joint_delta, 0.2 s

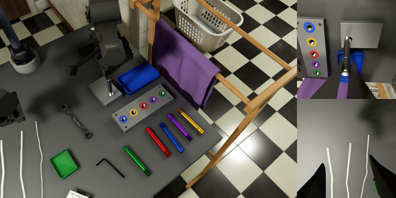R joints 37 8 96 76 91 39, 266 -116 119, 0 -2 -100, 5 100 -2, 75. L joints 15 0 96 85 97 103, 319 206 153, 1 12 -99, -100 4 -1, 14. Camera 789 43 799, -43 31 -85, 53 85 4

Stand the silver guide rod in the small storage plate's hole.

L500495509496500500499
